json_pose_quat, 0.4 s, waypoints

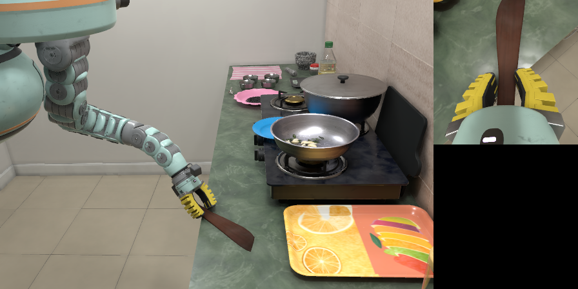R 464 -225 17, 14 -64 -75, -98 -19 -2, 30. Camera -106 -995 670, 57 70 -43, 76 -65 -5
{"arm": {"position": [0.464, -0.225, 0.017], "rotation": [0.218, 0.721, -0.597, 0.277], "gripper": 0.030}}

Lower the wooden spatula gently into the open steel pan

{"arm": {"position": [0.451, -0.237, 0.015], "rotation": [0.217, 0.734, -0.579, 0.281], "gripper": 0.027}}
